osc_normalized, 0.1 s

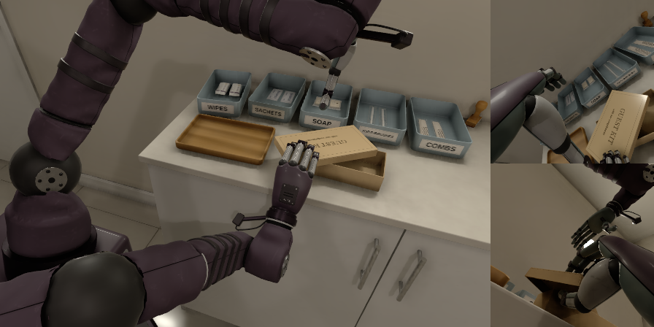R 485 482 61, 6 100 -5, 0 5 100, 22, tips 15 20 140, 21 57 141, 4 58 140, -12 58 136, -27 61 121. L 524 512 233, -13 19 -97, -1 -98 -19, 114, tips 15 48 120, 21 -133 124, 4 -134 123, -13 -134 119, -31 -131 102. Camera 555 -124 516, -24 74 -63, 95 33 2

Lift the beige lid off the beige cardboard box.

[-0.006, 0.000, 0.008, 0.013, 0.005, 0.000, 0.77, -0.003, 0.016, 0.000, 0.000, -0.010, 0.000, 0.000, -0.010, 0.000, 0.000, -0.010, 0.000, 0.000, -0.010, 0.000, 0.000, 0.000, 0.000, 0.000, 0.000, 0.000, -1.00, 0.000, 0.000, 0.000, 0.000, 0.000, 0.000, 0.000, 0.000, 0.000, 0.000, 0.000, 0.000, 0.000, 0.000, 0.000]
